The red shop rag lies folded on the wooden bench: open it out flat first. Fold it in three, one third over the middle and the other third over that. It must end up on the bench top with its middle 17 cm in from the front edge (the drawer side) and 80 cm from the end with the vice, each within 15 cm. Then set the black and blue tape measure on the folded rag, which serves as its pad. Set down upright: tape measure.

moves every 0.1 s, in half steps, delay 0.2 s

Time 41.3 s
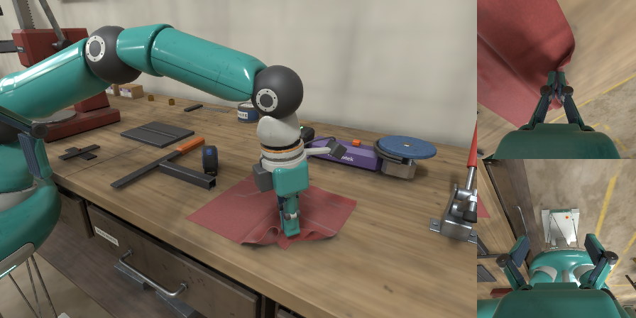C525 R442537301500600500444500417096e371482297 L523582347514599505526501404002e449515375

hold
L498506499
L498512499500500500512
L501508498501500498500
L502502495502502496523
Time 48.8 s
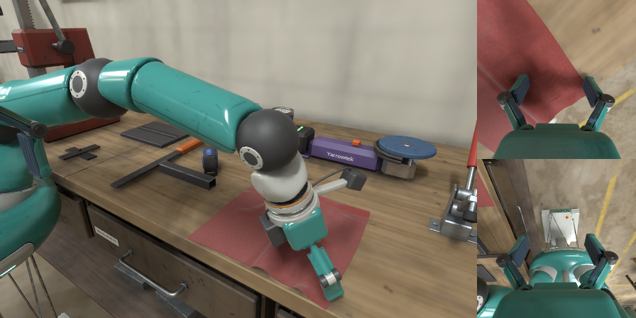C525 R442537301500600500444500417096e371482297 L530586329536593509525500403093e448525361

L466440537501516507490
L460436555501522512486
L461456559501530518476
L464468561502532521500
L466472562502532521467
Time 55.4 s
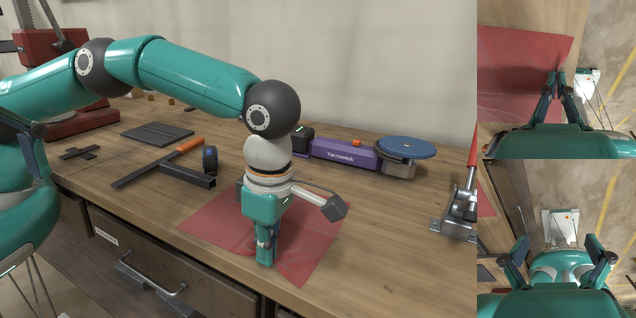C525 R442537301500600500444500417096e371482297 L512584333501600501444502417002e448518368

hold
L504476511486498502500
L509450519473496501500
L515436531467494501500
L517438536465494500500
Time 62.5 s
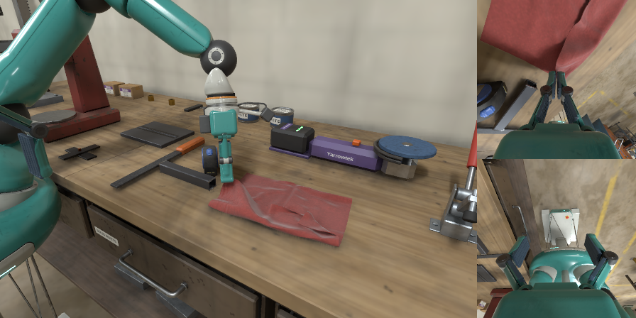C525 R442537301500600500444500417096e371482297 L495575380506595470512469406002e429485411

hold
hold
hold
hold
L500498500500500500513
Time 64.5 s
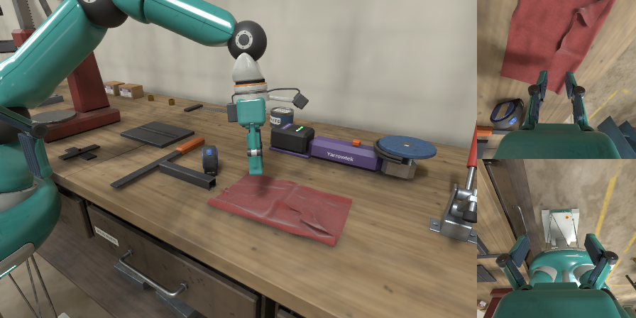C525 R442537301500600500444500417096e370482297 L512567375508598482485484402035e439494402

L546500455512520492500
L541498461510518493500
L530498472507514494500
L513498486
hold
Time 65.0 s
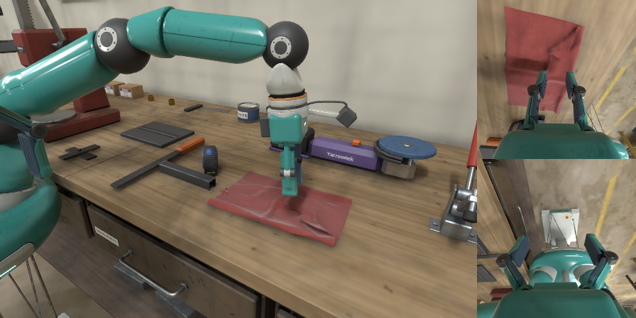C525 R442537301500600500444500417096e371482297 L526568360512599493462498408035e450514383

hold
hold
hold
L491508496499486497489
L479520488498470495477
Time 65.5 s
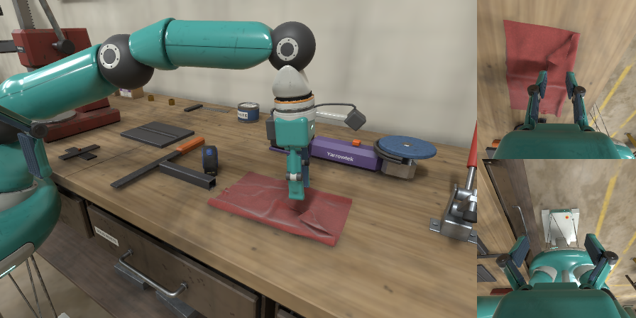C525 R442537301500600500444500417096e371482297 L528568358513599494459500409035e451517381

L473522486499466493500
L475524487499466493476
L482532487498470495500
L489538491498478495500
L506534496499488493500
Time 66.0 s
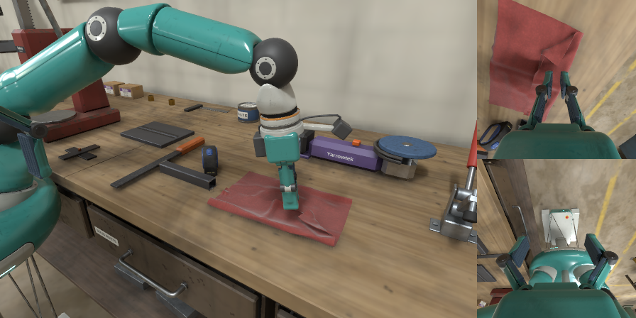C525 R442537301500600500444500417096e371482297 L523574356518598497483501402007e447506384

L524522500500496491500
L537510501499500488500
L541502501498500486500
L543498502498500484500
L543496502499500482500
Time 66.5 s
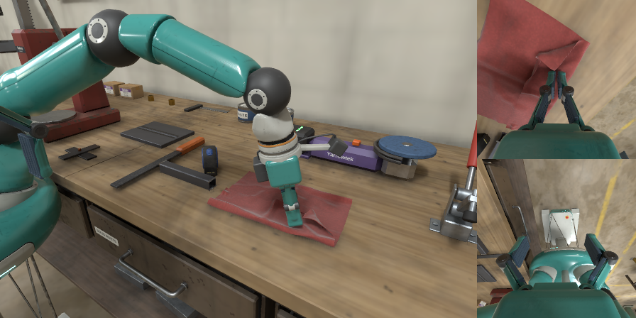C525 R442537301500600500444500417096e371482297 L527582354526597498493500400004e448508383

L543496502498500479500
L542498503498500479500
L542496503498500479500
L539496502499500482500
L523496502500500489500
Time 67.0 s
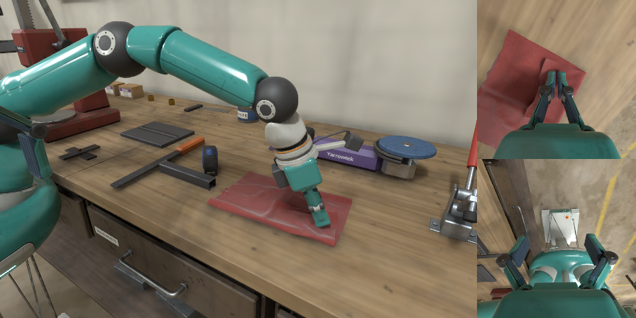C525 R442537301500600500444500417096e371482297 L539582355542591497493500400004e450513383

hold
L499496502
hold
L497492503500502500504
L485466513501506503500
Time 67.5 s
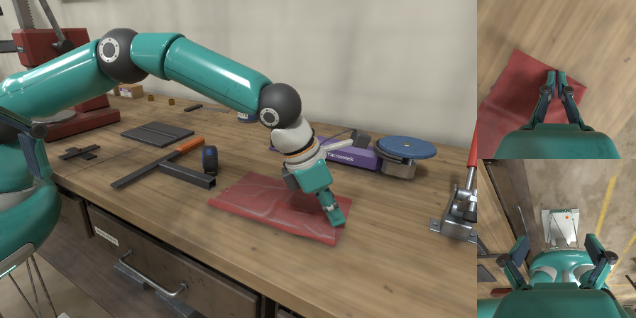C525 R442537301500600500444500417096e371482297 L545582355549587497493500400004e451515382

L474440530502510510507
L463446543505514518500
L458468551507520523506
L458482556507522523500
L458484556507522525505
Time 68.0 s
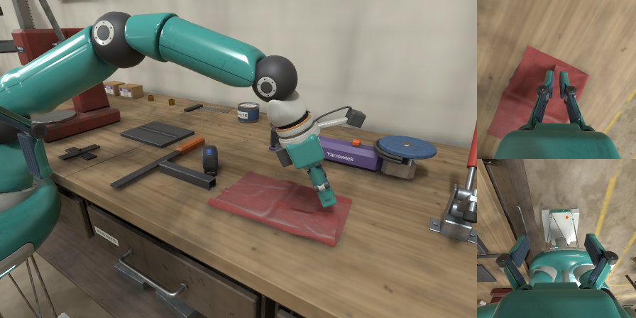C525 R442537301500600500444500417096e371482297 L540573361543590496486502401011e448508387

L456480555508524526500
L458480556508524526505
L458482556508522526500
L457482558508522526505
L455480557507522523500
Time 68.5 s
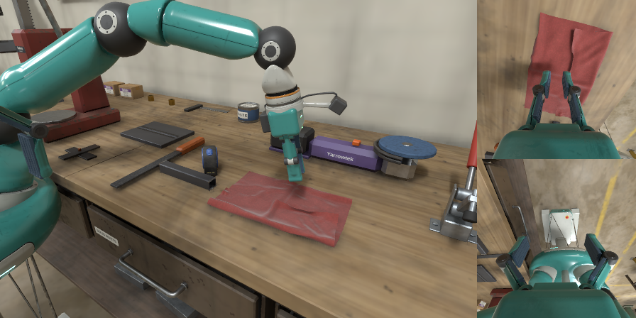C525 R442537301500600500444500417096e371482297 L528568376520598495464503407025e447505394

L459482552507520523500
L475488533504512515500
L491496509502504505500
hold
L500498500
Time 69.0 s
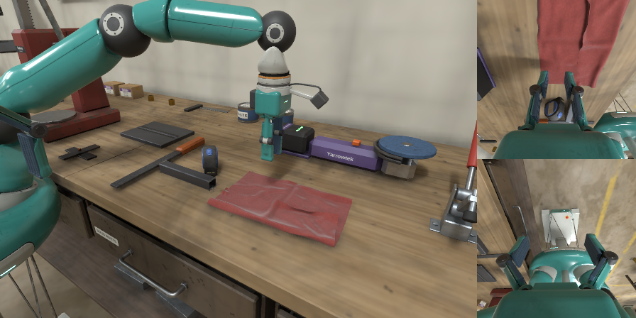C525 R442537301500600500444500417096e371482297 L518564389500600499447500415030e447505399

L499498502
L499504506
L505530528
L510562552497498501500
L508582552
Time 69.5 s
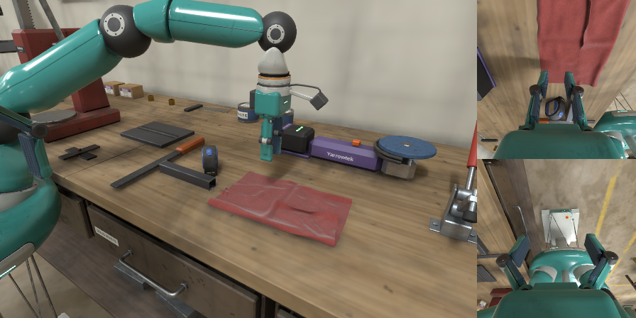C525 R442537301500600500444500417096e371482297 L518565390500600500447500415030e447505399

L505580537500498500500
L501552518
L498522504500500500491
L497504497
L494502493500500500482
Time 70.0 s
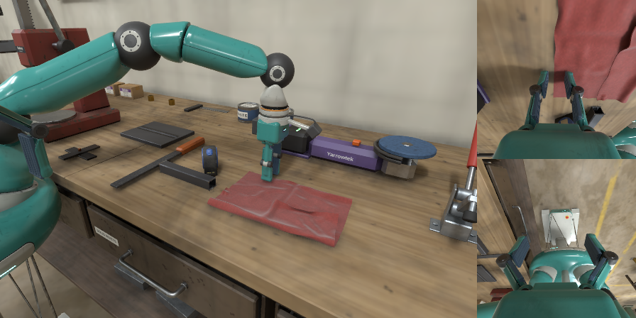C525 R443537301500600500444500417096e371482297 L520584400499600499449499414030e450512404

L493502490
L494504493500500500493
L493504490500500500494
L494504493
L495504496
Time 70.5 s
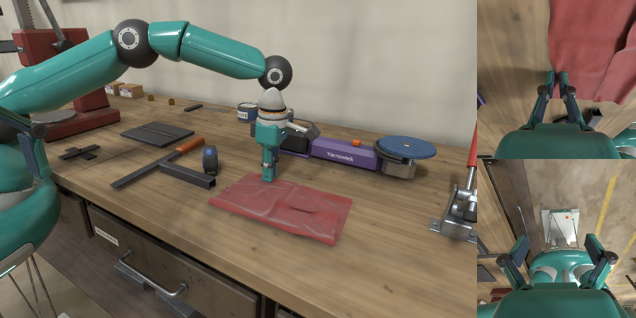C525 R442537301500600500444500417096e371482297 L519584398499600498448498414006e449511404

L497504497
hold
hold
L490468487514500493500
L482432472527500484500
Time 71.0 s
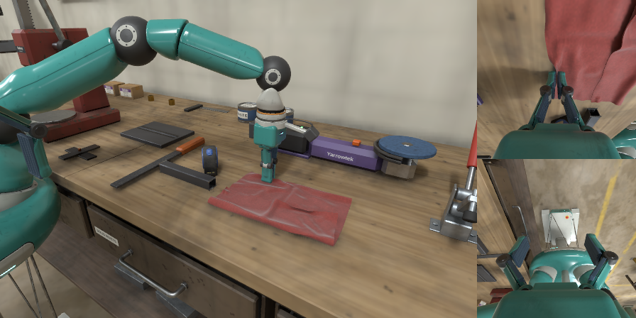C525 R442537301500600500444500417096e371482297 L518584397500600499449499414003e449510404

L474418456530500481500
L465434445530500483500
L461462435529500484500
L457486429529500484500
L455510428527500484500
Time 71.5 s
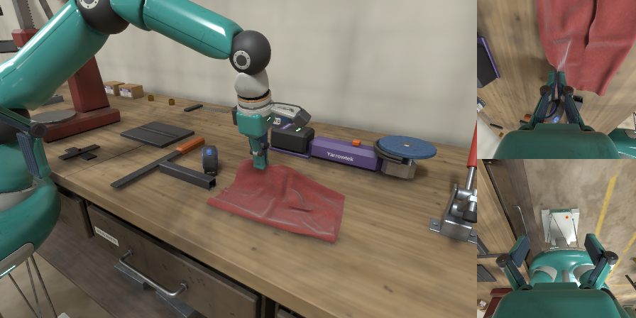C525 R442537301500600500444500417096e371482297 L512569386514596522450526417003e440495398

L457530433527498484500
L464552443526498485500
L473560453522500486500
L484538473512500492500
hold
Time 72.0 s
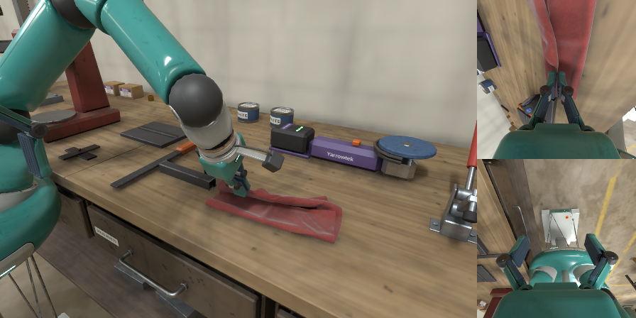C525 R442537301500600500444500417096e371482297 L501578368528584546456554428003e437492383

hold
hold
L498498499500500500500
L498498499500500500512
hold
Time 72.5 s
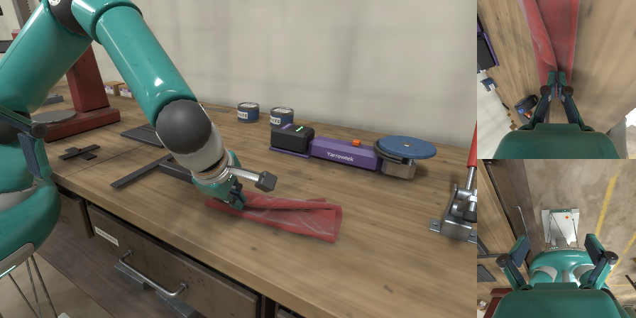C525 R442537301500600500444500417096e371482297 L500581366529582549458557430003e438495379

hold
hold
hold
hold
L496494498500500500508
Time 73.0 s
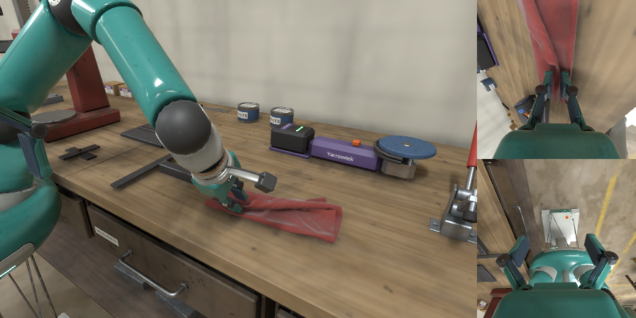C525 R442537301500600500444500417096e371482297 L500581366529582549458557430015e438495379

L487474481498500499500
L480452467494500499509
L488438477481498498500
L508438497470498498500
L542456514465498500500
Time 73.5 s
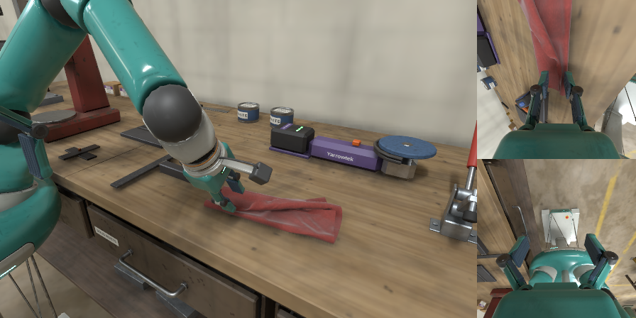C525 R442537301500600500444500417096e371482297 L497574361530584546458555427029e435492378

L571476523463498499500
L589488526464498497500
L597494528466498498500
L598496530466498498503
L596496530466498498500
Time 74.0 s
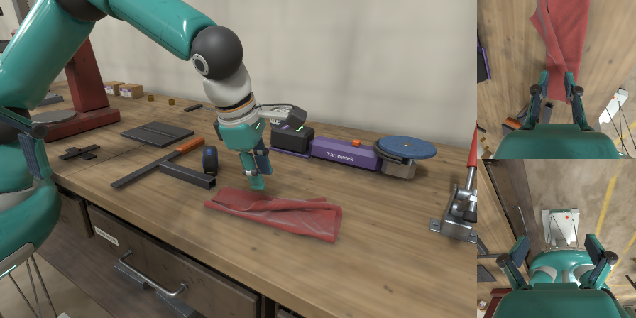C525 R442537301500600500444500417096e371482297 L514566366530594517461528413029e435489389

L585498525470498498500
L574498522475498498500
L560498518479498497500
L535498511488500497500
hold
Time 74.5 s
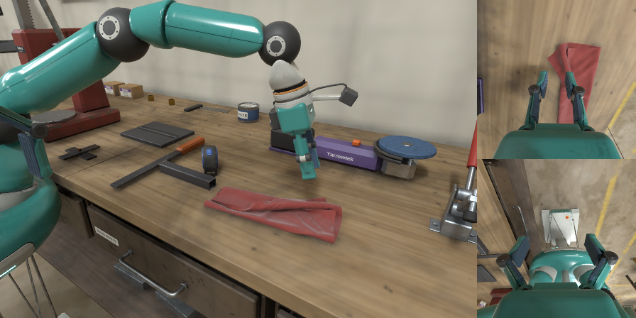C525 R442537301500600500444500417096e370482297 L537566372531595491463503407032e448507392

L500494500
hold
hold
L515528505493502495500
L530560507490504489500
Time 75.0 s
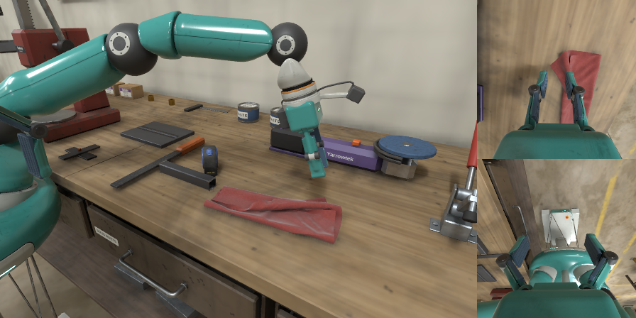C525 R442537301500600500444500417096e371482297 L540566373532594487462500407032e451513392

L527576508491504490500
L517570505494504493500
L508546501
L500520500501500498491
L497504497
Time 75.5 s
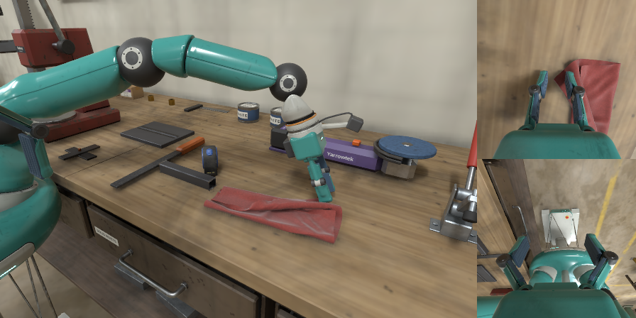C525 R443537301500600500444500417096e371482297 L546582374537591480459497409032e453519395

L493502490500500500480
L492502488
L494502489499500502491
L495502491499500502494
L493502490
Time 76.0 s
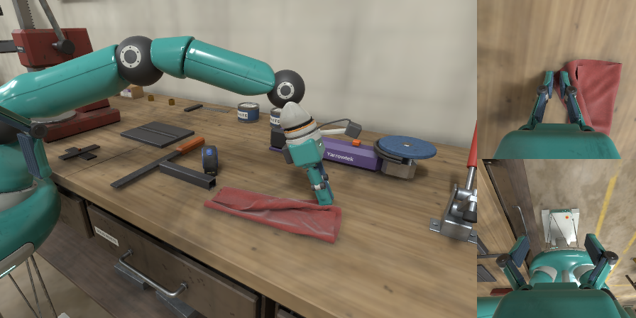C525 R442537301500600500444500417096e371482297 L545583373538590481459498409010e453519395

L496502494500500500495
hold
hold
L494470484508486497500
L489440465516472494500
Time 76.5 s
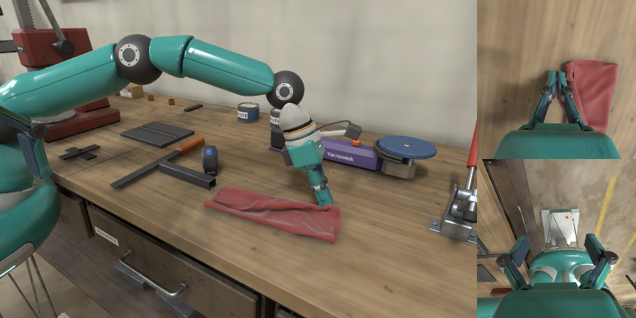C525 R442537301500600500444500417096e371482297 L545583371538590480459497409002e453518394

L483434449519468491500
L482454442519468491500
L484484436517468490500
L483510434517468492500
L484532438515468491500
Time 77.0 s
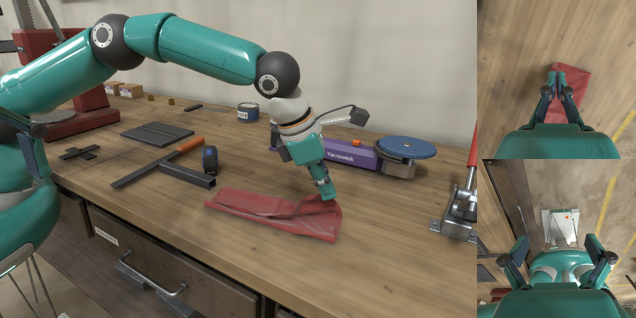C525 R442537301500600500444500417096e371482297 L541572359546589504484513402002e449509385

L487544450513472490500
L492530473510484493500
L497508492
hold
hold
